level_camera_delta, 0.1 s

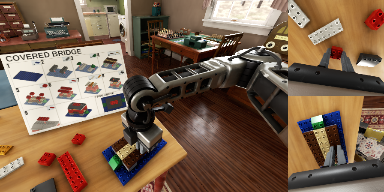R -9 355 195, 0 100 -1, 67 -1 -74, 9. L -521 374 15, 0 100 0, -7 0 -100, 30. Base. Camera 405, 0 62 79, 100 0 0

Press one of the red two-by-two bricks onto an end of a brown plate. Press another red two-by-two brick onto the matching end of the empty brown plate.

R501491506500500500501 L540485512499508499470 B500500500
